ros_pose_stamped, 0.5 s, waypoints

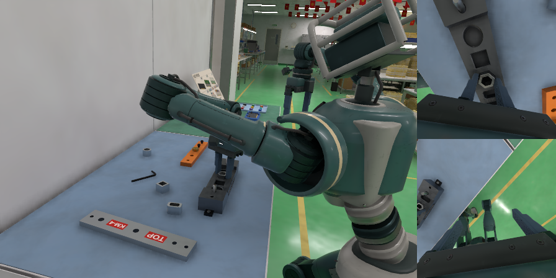R 317 -178 227, 0 0 -100, 0 -100 0, 110. L 357 133 45, 0 1 -100, 100 10 0, 36. Base. Camera -253 743 458, 71 -62 -33, -65 -76 5
right_pose: {position: {x: 0.3167, y: -0.1785, z: 0.2271}, orientation: {x: -1.000, y: 0.000, z: 0.000, w: 0.000}}
right_gripper: {position: 0.1100}
left_pose: {position: {x: 0.3569, y: 0.1335, z: 0.0455}, orientation: {x: -0.672, y: -0.740, z: -0.004, w: 0.002}}
left_gripper: {position: 0.0359}
base: {forward: 0.0000, left: 0.0000, turn_left: 0.000}

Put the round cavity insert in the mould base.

right_pose: {position: {x: 0.3167, y: -0.1784, z: 0.2270}, orientation: {x: -1.000, y: 0.000, z: 0.000, w: 0.000}}
left_pose: {position: {x: 0.3568, y: 0.1336, z: 0.0584}, orientation: {x: -0.672, y: -0.740, z: 0.000, w: -0.002}}
left_gripper: {position: 0.0428}
base: {forward: 0.0000, left: -0.0002, turn_left: 0.000}
